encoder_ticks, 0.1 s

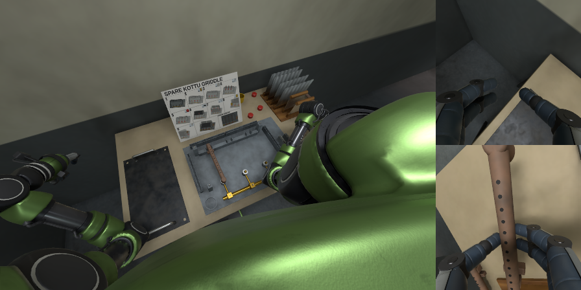R joints 54 14 101 -47 -75 -130, 301 -724 90, -11 -32 -94, 31 89 -34, 15, tips 0 -17 144, 12 15 147, -12 15 146. L joints 36 10 139 43 -106 110, 482 413 257, 47 31 -83, 62 -78 6, 30, tips 0 24 145, 12 -23 147, -12 -23 147. Torso joints 583. Base. Camera 93 -27 770, 44 -19 -88, -39 -92 0
2665,2202,3196,1517,1190,572,15,0,-17,144,12,15,147,-12,15,146,2453,2164,3633,2541,837,3304,30,0,24,145,12,-23,147,-12,-23,147,583,0,0,2048

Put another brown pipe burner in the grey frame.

2596,2147,3346,1513,1105,519,0,0,6,133,12,-6,137,-12,-5,137,2454,2164,3633,2542,837,3303,30,0,25,145,12,-23,147,-12,-23,147,583,0,0,2048
